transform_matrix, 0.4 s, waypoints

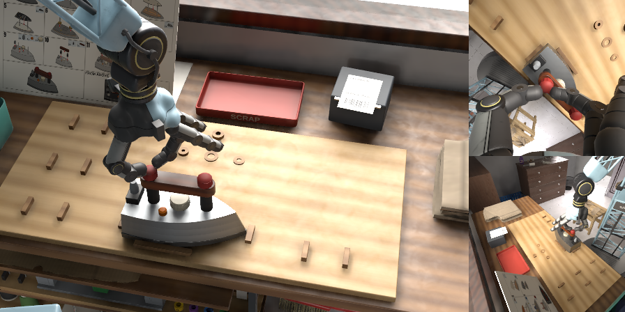R 510 -232 161, 0 0 -100, 49 -87 1, 12, tips 0 -20 159, 30 125 157, 0 15 160, -30 124 158. Base. Camera -401 -324 1088, 71 -5 -71, -8 -100 -2
matrix: 0.872 0.490 0.003 0.510 0.490 -0.872 -0.004 -0.232 0.001 0.005 -1.000 0.161; gripper: 0.012; thumb: 0.000 -0.020 0.159; index: 0.030 0.125 0.157; middle: 0.000 0.015 0.160; ring: -0.030 0.124 0.158
base: 0.000 0.000 0.000

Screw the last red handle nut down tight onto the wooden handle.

matrix: 0.444 0.896 0.015 0.514 0.896 -0.444 -0.002 -0.232 0.004 0.014 -1.000 0.161; gripper: 0.018; thumb: 0.000 -0.024 0.164; middle: 0.000 0.017 0.160; ring: -0.030 0.125 0.157
